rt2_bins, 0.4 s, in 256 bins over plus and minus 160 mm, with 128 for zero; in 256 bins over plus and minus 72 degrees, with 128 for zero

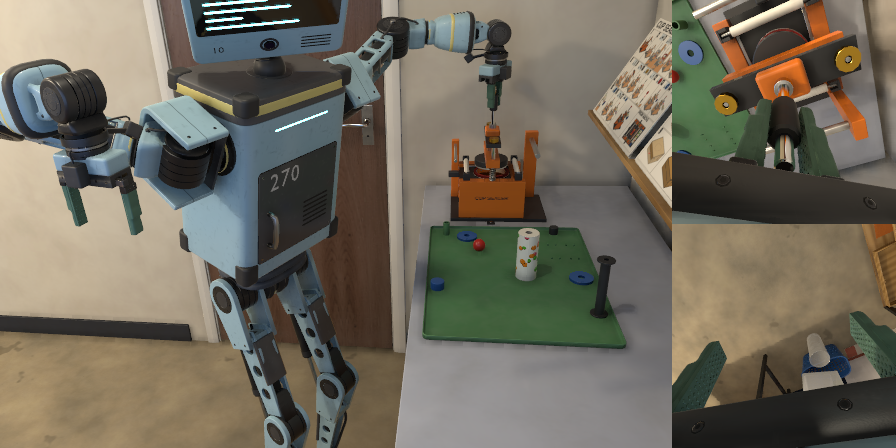R 126 -498 1234, 0 1 -100, 97 26 1, 110. L 193 773 1138, -1 1 -100, 9 100 0, 23. Base. Camera 1004 -939 1627, -59 68 -43, 77 63 -7

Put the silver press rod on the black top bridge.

0 128 128 128 128 128 128 0 128 129 128 127 128 45 227 128 128 128
